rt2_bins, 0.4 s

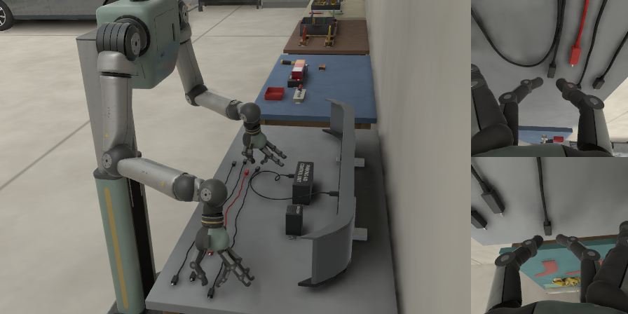R 421 -589 44, 2 -35 -94, 100 0 2, 20, tips 0 -19 145, 23 102 129, 0 18 146, -23 101 130. L 408 149 48, 4 29 -96, -100 9 -2, 20, tips 0 20 145, 23 -103 129, 0 -18 146, -23 -103 129. Base. Camera 754 -1608 896, -22 88 -42, 97 22 -4

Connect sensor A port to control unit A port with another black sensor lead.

0 127 129 110 127 128 129 215 128 128 128 128 128 128 128 128 128 128 128 128 125 127 108 138 127 118 214 128 128 128 128 128 128 128 128 128 128 128 128 128 128 128
